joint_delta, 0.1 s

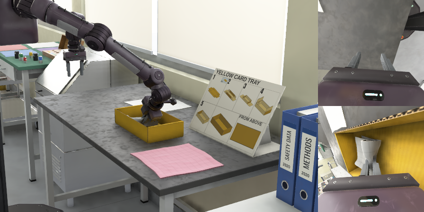R joints 62 38 -120 26 -32 70 -74, 513 -375 841, -1 69 -73, 0 -73 -69, 9. L joints 75 46 -95 112 -79 -16 65, 396 170 962, 0 0 -100, -100 0 0, 60. Torso joints 860. Base. Camera -511 -2257 1523, 48 83 -28, 86 -50 0

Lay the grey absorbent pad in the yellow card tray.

R471472494439540534523496 B500500500
